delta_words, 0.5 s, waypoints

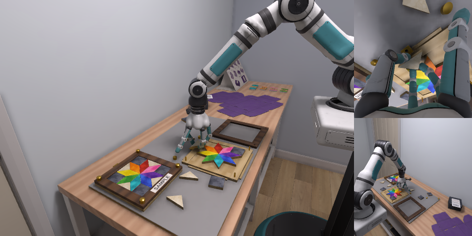R 77 467 789, 0 100 0, 83 0 -56, 28, tips 0 -22 147, 106 -35 135, 13 18 147, -13 17 146, -107 -35 135. Base. Camera 520, -1 40 92, 100 3 0

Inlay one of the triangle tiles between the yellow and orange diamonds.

R left 1 down 14 tipaway 0 close 2t500501499i503499497m499499499r500500500l497499497
